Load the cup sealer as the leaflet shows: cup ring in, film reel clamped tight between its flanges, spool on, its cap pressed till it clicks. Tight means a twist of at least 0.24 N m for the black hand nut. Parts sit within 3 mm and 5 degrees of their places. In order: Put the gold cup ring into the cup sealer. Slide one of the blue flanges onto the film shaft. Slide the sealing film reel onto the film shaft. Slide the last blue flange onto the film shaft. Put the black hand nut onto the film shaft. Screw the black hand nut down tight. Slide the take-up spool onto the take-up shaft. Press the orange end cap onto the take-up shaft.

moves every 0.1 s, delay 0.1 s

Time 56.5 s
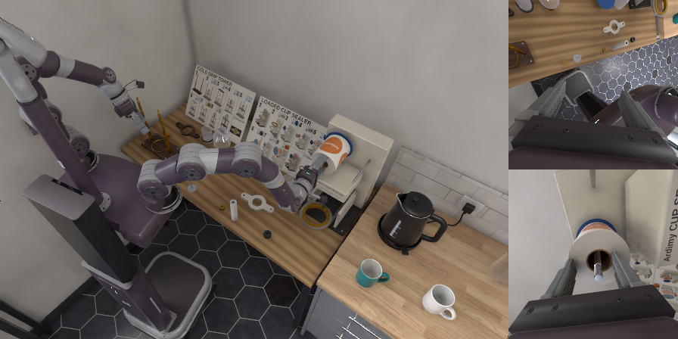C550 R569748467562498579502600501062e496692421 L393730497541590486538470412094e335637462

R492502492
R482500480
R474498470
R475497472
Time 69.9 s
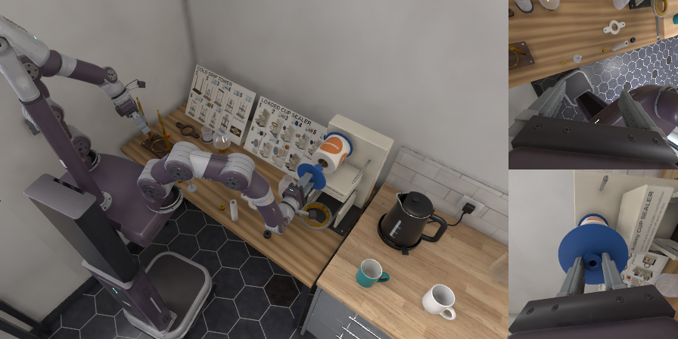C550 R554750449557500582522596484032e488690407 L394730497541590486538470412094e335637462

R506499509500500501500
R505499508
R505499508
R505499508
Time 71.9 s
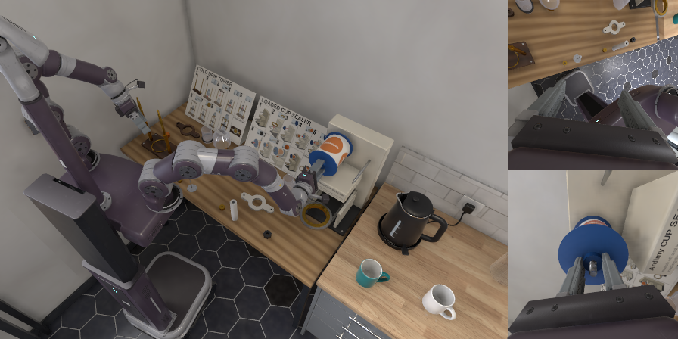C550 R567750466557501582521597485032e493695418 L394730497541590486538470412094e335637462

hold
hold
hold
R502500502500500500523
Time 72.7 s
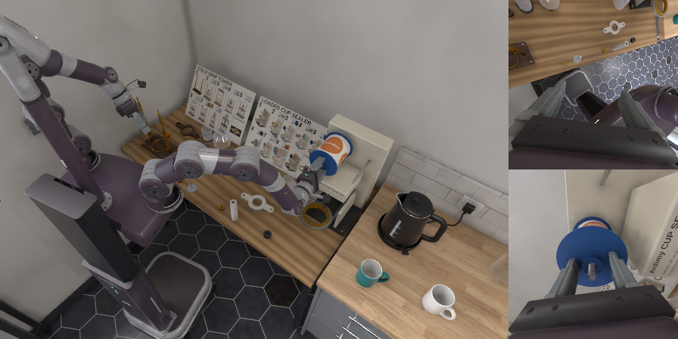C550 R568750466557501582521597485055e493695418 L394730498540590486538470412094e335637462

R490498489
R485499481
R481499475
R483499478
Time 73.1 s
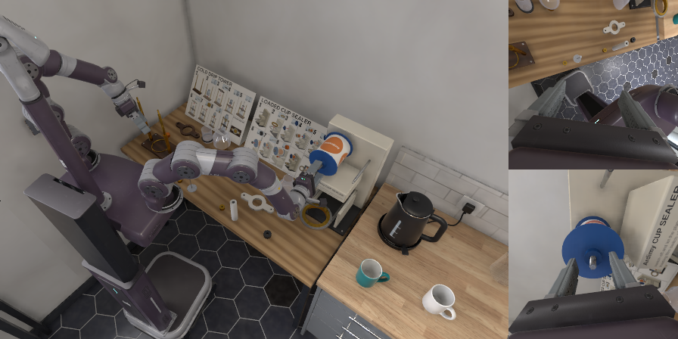C550 R563750460557501582521597485055e492693415 L394730497540590486538470412094e335637462

R488498485500500499500
hold
R497499499
R499499500
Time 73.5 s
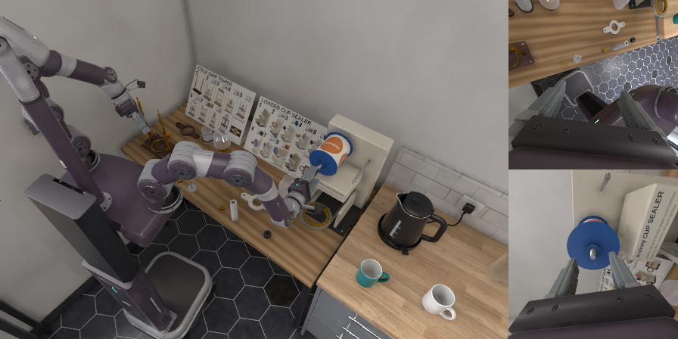C550 R559750454558500582521596484055e490691411 L394730497541590486538470412094e335637462

hold
hold
hold
R495502501499502502507
R489507501497506504500
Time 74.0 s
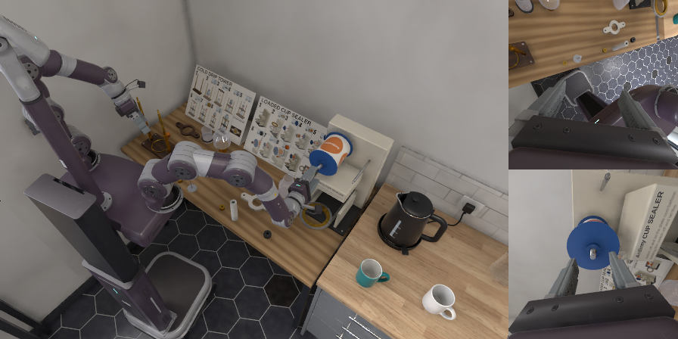C550 R559750454557500582521596484055e490691411 L394730497540590486538470412094e335637462

R481516499494511508500
R474526496491515512500
R470535490489518516500
R468541484488520519500
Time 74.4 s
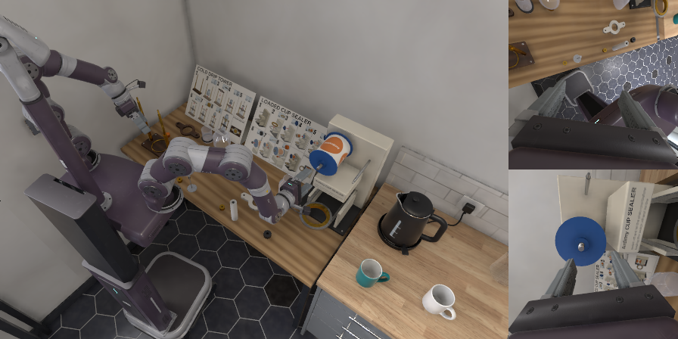C550 R553757453568514572507596475062e486686413 L394730497540590486538470412094e335637462

R467544479488520521500
R467545476488520523500
R467545474489520524500
R468543474490519525500
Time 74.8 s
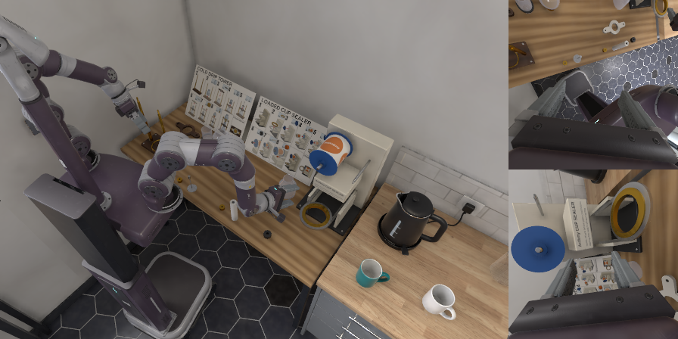C550 R539776445576546545470588462062e482682418 L394730497540590486538470412094e335637462

R468541476491518526500
R469538478491518527500
R471534481492517528500
R474530486494516529500
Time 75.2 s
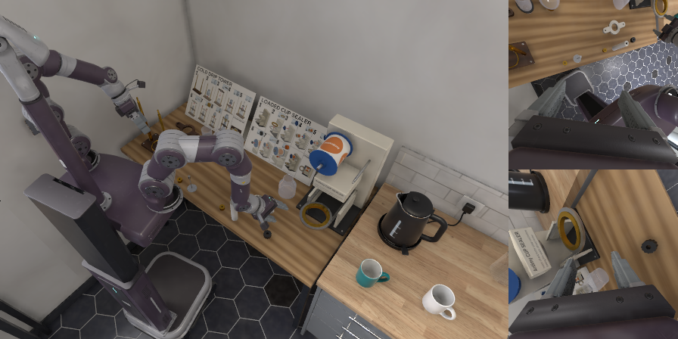C550 R524795433559579516427560467062e482681423 L394730497541590486538470412094e335637462

R477525492495516530500
R480518497496515528500
R487510501497510521500e513501509 Le500499500
R495503504499506513500e514500507 Le500499499
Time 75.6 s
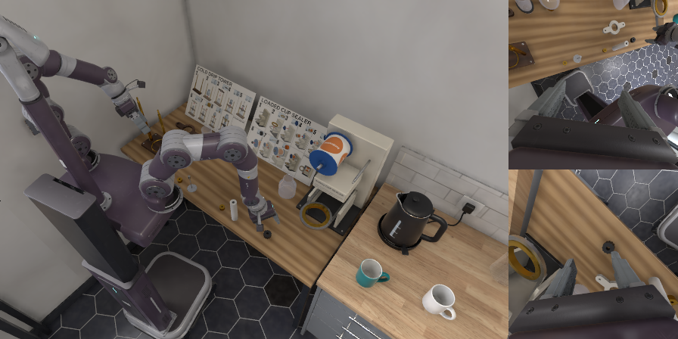C550 R516805430528596503406528482062e485682427 L394730497541590486538470412094e335637462

R499500504500504508500e518498505 Le500501500
R499501504500503507500e519499505 Le500502500
R497503507501503507500
R497502506501503507500
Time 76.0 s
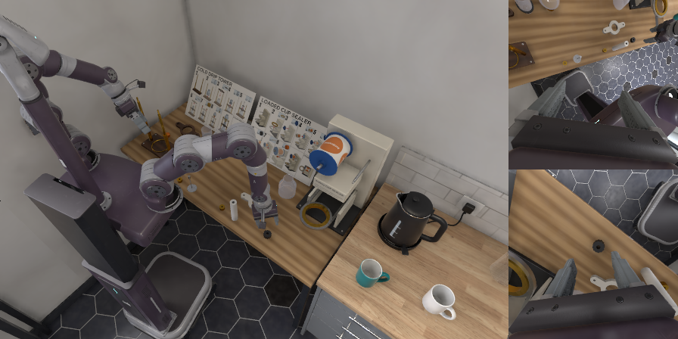C550 R515806432513599501402513488062e492681429 L394730497541590486538470412094e335637462

R499500503499503507500e499505502 Le500499500
R501499502498503507500
R502499502499503505500
R501499502
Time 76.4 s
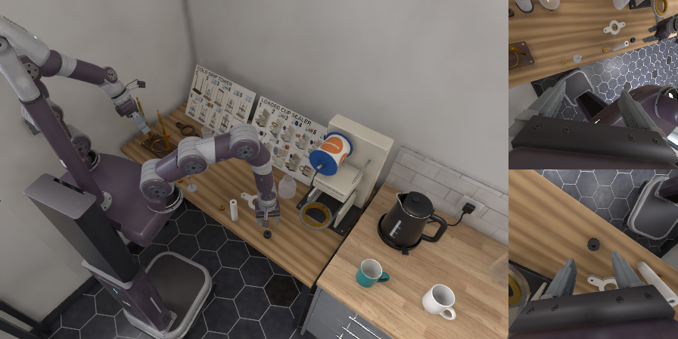C550 R514807434502600500400502493062e493683431 L394730497541590486538470412094e335637462

hold
hold
R499508500
R499519500
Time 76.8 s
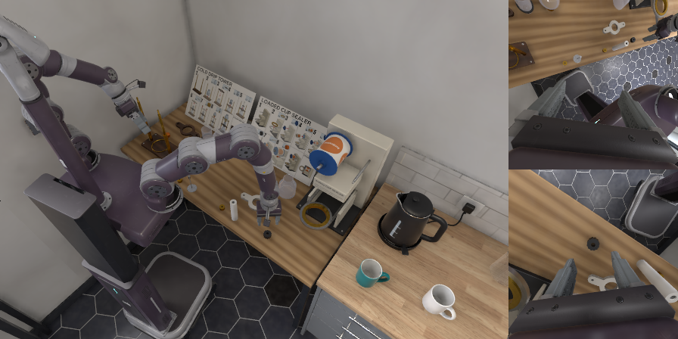C550 R515807434500600500400500494062e494685431 L394730497540590486538470412094e335637462

R499532501
R499540501
R499536501
R498529500
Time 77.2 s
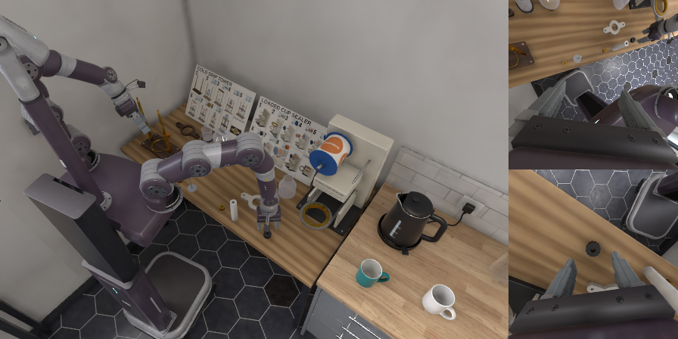C550 R515822435499600500400499494062e498699431 L394730497541590486538470412094e335637462

R498524500
R498521500
R499515500
R500509500
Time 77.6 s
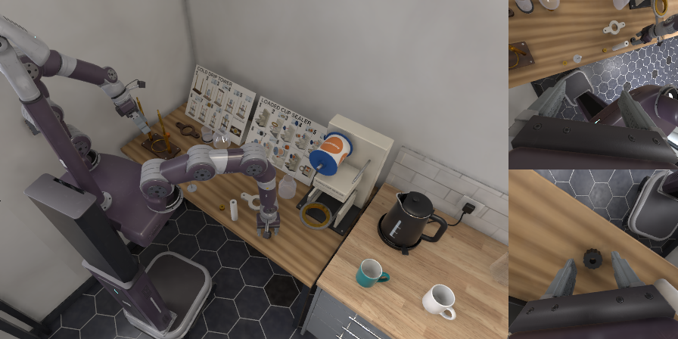C550 R515832435499600500400499494062e499708432 L394730497541590486538470412094e335637462

hold
R499500500
R499499500500499500460
R499499499500499500460
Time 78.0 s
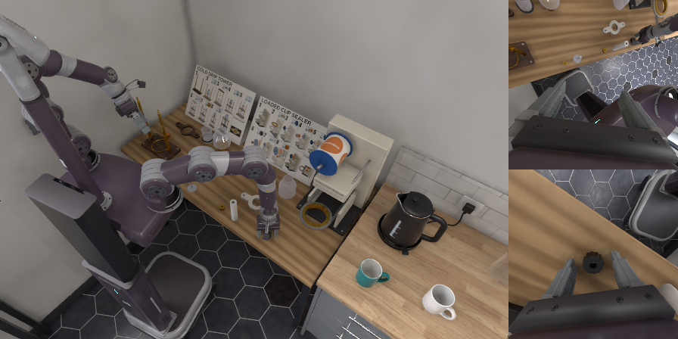C550 R515834435500600500400500494057e499709432 L394730497540590486538470412094e335637462

R499499499500500500479
hold
hold
hold
R499494500
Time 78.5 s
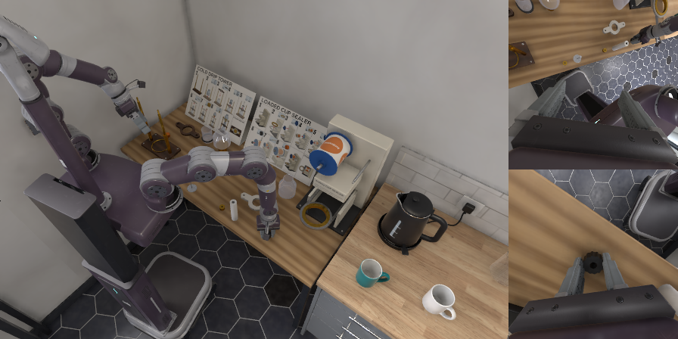C550 R515834435500600500400500493034e499709432 L394730497540590486538470412094e335637462

R499487500
R499476500
R499467500
R499459500
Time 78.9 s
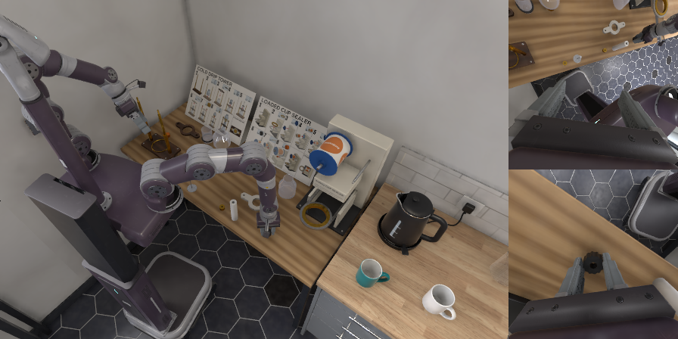C550 R515827435500600500400500493034e499704432 L394730497540590486538470412094e335637462

R499456500499499499500
R501461497499495496500
R505468495500490493500
R508479494500487490500
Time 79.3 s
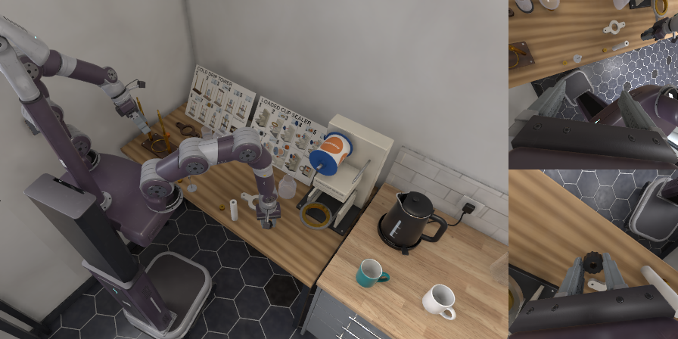C550 R516809434506600500401506486034e493685430 L394730498540590486538470412094e335637462

R511489495499487489500e481495494 Le500499500
R511493496499486488500
R512491497499484486500
R514489498499481484500
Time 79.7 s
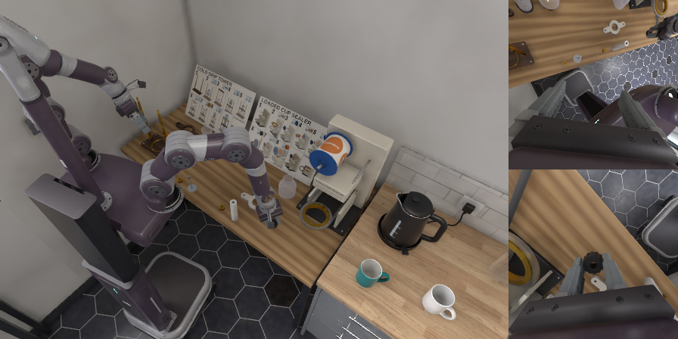C550 R522805432524597502409523465034e482684427 L394730497540590486538470412094e336637462

R516488500498479482500
R519485503498476479500e459515491 Le500499500
R522481507498474477500e467512491 Le500499500
R522477511498473476500e482506492
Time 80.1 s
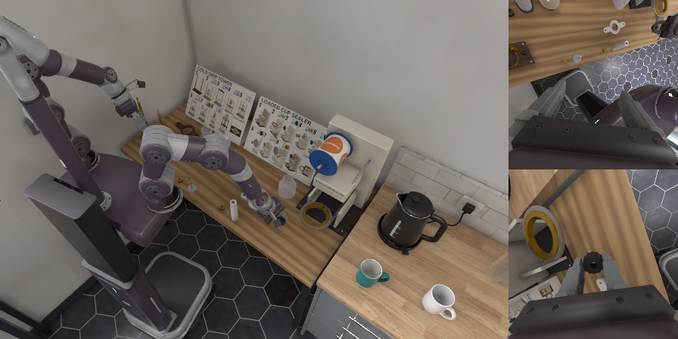C550 R530799433546588510432543440034e470688425 L394730497540590486538470412094e336637462

R521474514497473475500e495501493
R519472516497475474500e504497493 Le499501500
R518468518498475474500e508497493
R515467519498476474500e506501492
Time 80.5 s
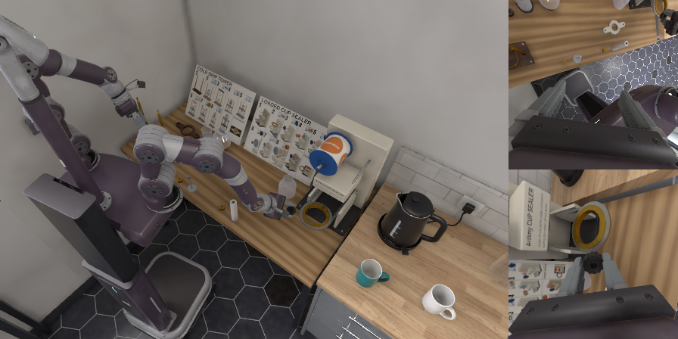C550 R540788439568568529479556420034e466689422 L394730497540590486538470412094e336636462

R513464521498476473500e504503492
R510462521499477473500
R508460520500477472500
R506460518501478472500
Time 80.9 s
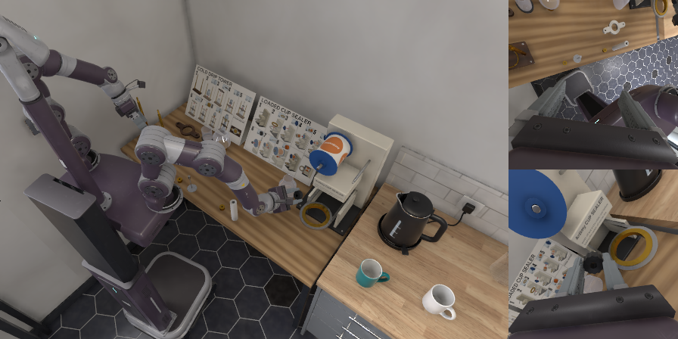C550 R546770448575537555535549420034e467690418 L394730497541590486538470412094e335637462

R503460516502480472500
R501462511503483474500
R501467508503485478500
R501476504503489484500
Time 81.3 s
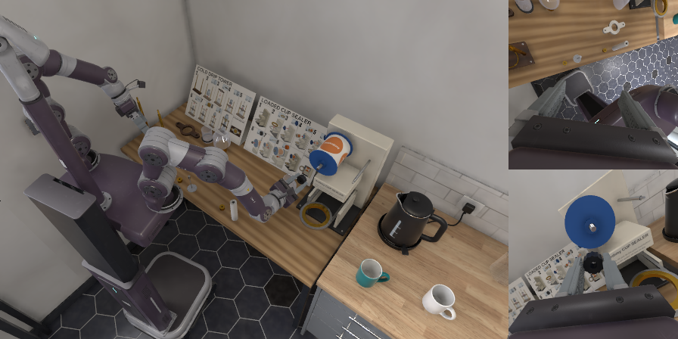C550 R548754453566509574569531435034e469693415 L394730497541590486538470412094e335637462

R500485502502494490500
R499493501501497495500
R499497501501499498500
R499499500
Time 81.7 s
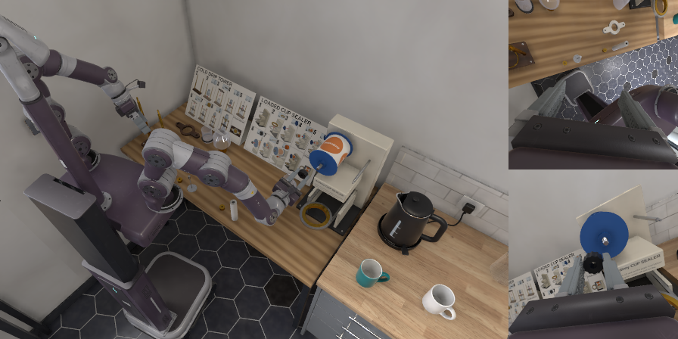C550 R548750454562501579576525440034e471695414 L394730497541590486538470412094e336637462

hold
R500500500
R507499500
R514498501
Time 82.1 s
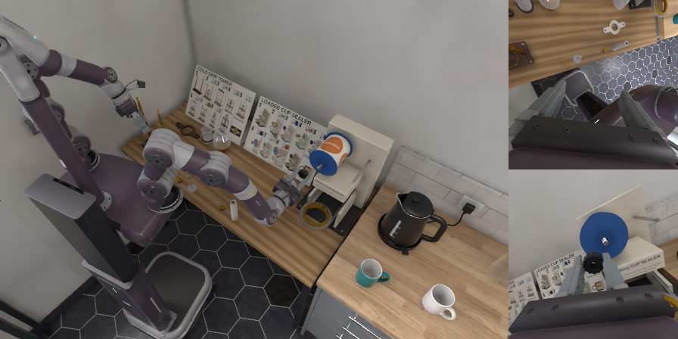C550 R549751454562501578576525440034e471695414 L394730497541590486538470412094e335637462

R522498502
R526498503
R521498505501501500500
R512498508
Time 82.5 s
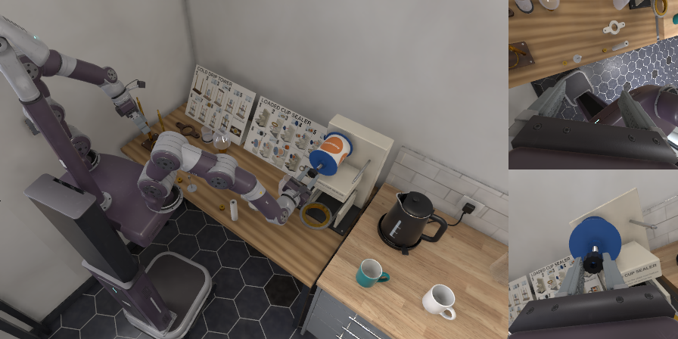C550 R558750455562500579576525440034e476698414 L394730497541590486538470412094e335637462

R507498509
R505498509
R504498507
R505498508
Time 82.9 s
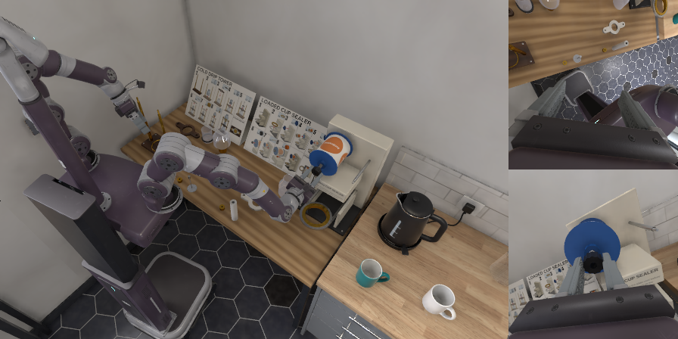C550 R561750457563500578575526440034e478700416 L393730497541590486537470412094e335637462

R505498508
hold
hold
hold
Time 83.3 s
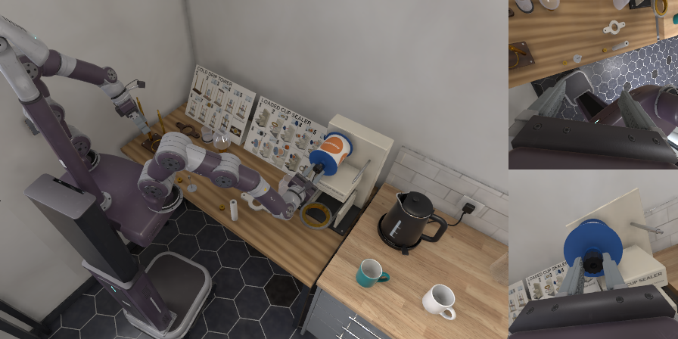C550 R563749460562499578576525440034e479701417 L394730498540590486538470412094e336637462

hold
R499500500
R500500501
R502500503
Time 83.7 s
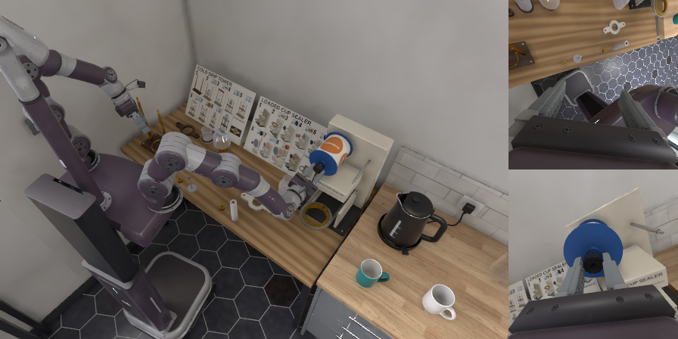C550 R563749460562500578576526440034e479701417 L394730497541590486538470412094e336637462

R503501505
R503501505
R503501504
R500500500
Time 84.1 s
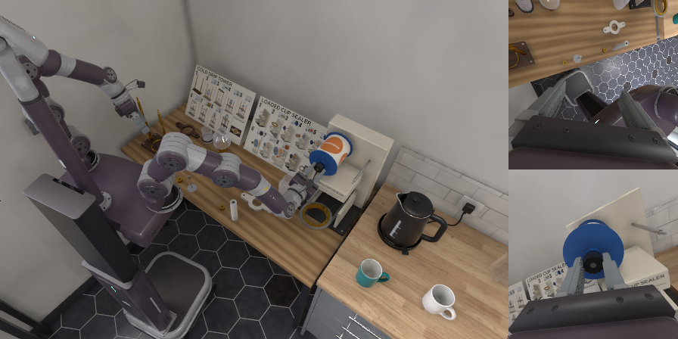C550 R564749461562499578576526440034e479701417 L394730497541590486538470412094e336637462

hold
hold
hold
hold
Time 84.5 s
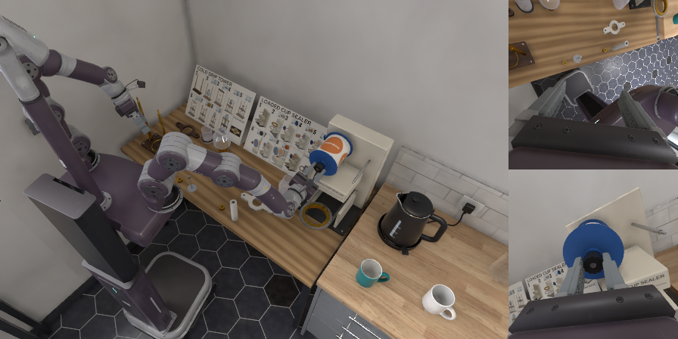C550 R564749461562500578576526440034e479701417 L394730497541590486538470412094e335637462

hold
R500501500505500506500
R500501501517500522500
R501501501528500537500
R501500501532500543500
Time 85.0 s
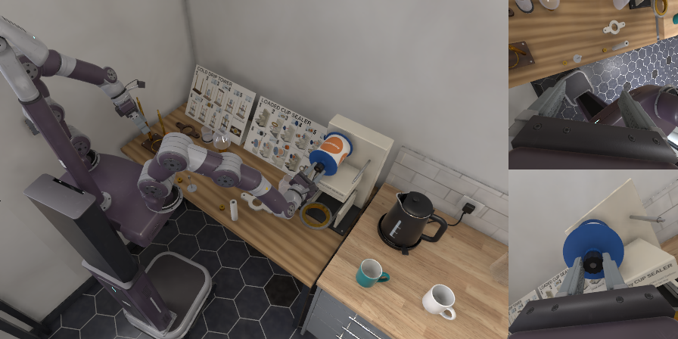C550 R564749461562499578568550447034e480701417 L394730497541590486538470412094e336637462

R500500502533501543500
R500500502533501543500
R500499502534500543500
R500499502534500543500
